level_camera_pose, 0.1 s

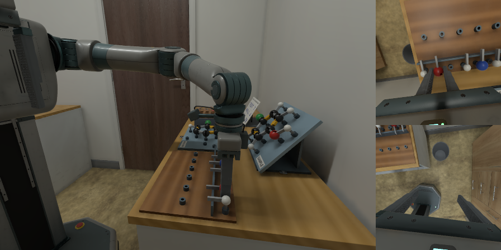R -300 49 260, 0 100 0, -42 0 -91, 128. L 93 300 408, 0 100 1, 17 -1 99, 31. Base. Camera 337, -1 29 96, 100 2 0
R425512315500600500458500409128 L523575352500600501517499599031 B500500500

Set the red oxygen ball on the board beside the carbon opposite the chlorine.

L523575352500600501517499599027
